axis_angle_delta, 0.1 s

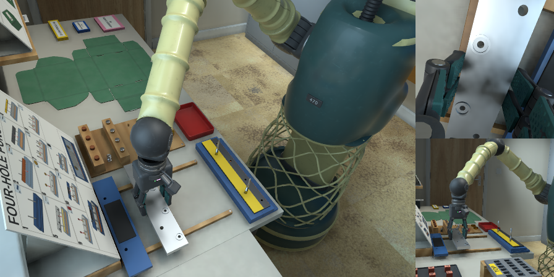R 849 -75 54, 0 0 -100, 97 -26 0, 56. Base. Camera 1132 301 756, -55 -45 -70, -70 71 11

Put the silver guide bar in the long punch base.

position: -4.1 1.1 2.6; rotation: -0.13 0.96 0.24 0.2; gripper: 4.2
base: 0.0 0.0 0.0
